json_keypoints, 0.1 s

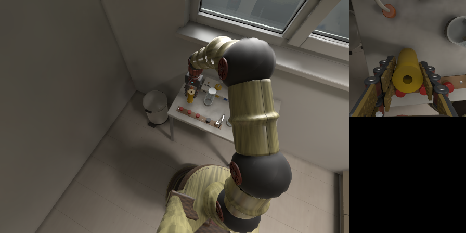R 582 276 817, 0 0 -100, -19 -98 0, 40. Base. Camera 37 215 1612, 41 13 -90, 31 -95 0
{"arm": {"points": [582.0, 276.8, 937.2, 588.0, 305.7, 817.1, 576.5, 246.8, 817.3]}, "base": [0.0, 0.0, 0.000]}

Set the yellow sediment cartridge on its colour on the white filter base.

{"arm": {"points": [585.0, 272.1, 982.3, 590.3, 298.1, 862.2, 579.8, 244.9, 862.5]}}
